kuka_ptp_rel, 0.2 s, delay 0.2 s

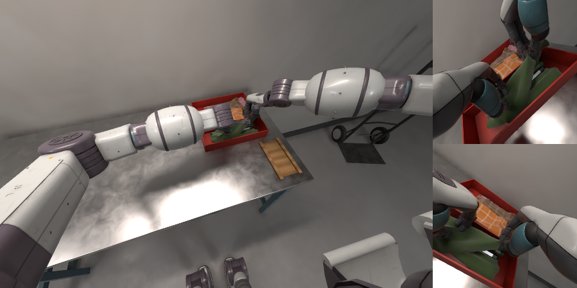R joints 99 68 -105 111 43 -44 60, 687 -337 103, 3 0 -100, 99 10 3, 0, tips 22 54 151, 32 70 154, 6 67 153. L joints 82 14 -90 97 28 -73 78, 659 -199 52, -1 -7 -100, -98 22 -1, 14, tips 23 -44 150, 30 -77 152, 6 -80 153. Torso joints 512. Base. Head -14 54. Camera 164 -18 673, 56 -14 -81, -25 -97 0

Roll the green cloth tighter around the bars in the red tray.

L: PTP_REL {A1 -0.07, A2 0.05, A3 -0.03, A4 0.04, A5 -0.09, A6 0.03, A7 0.03}
L: GRIP(6.2)
L: SET_thumb({thumb_x 0.1, thumb_y -1.6, thumb_z 0.2})
L: SET_index({index_x 0.0, index_y 2.0, index_z 0.1})
L: SET_middle({middle_x 0.0, middle_y 2.4, middle_z 0.1})
